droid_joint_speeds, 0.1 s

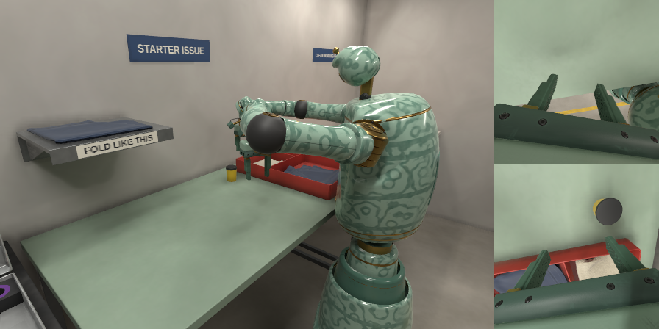R joints 101 26 -84 72 128 -118 15, 600 -166 167, 0 0 -100, 94 -33 0, 88. L joints 120 52 -99 125 138 -108 62, 408 204 201, -1 0 -100, -69 -72 1, 60. Torso joints 266. Base. Camera 98 1077 554, 35 -88 -32, -93 -37 -1

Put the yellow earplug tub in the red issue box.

[0.00, -0.01, 0.00, -0.01, 0.00, 0.00, 0.00, 0.20, -0.01, 0.01, 0.00, 0.00, 0.00, 0.00, -0.01, 0.45, 0.000, 0.001, 0.055, 0.30]
